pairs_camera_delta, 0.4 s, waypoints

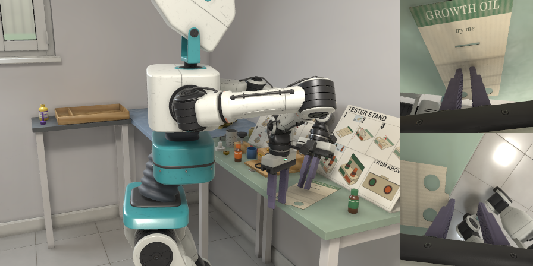R 251 225 1359, 0 97 25, -71 18 -68, 47. L 372 187 1486, -30 95 -5, 70 18 -69, 15. Base. Camera 587, 0 -97 -26

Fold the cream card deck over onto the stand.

R: position x=+3 y=+9 z=+5 rotation rx=+0.1 ry=+0.0 rz=-0.1 | L: position x=+1 y=+12 z=+3 rotation rx=+0.0 ry=+0.0 rz=-0.1 | base forward=+0 left=+0 turn_left=+0.0
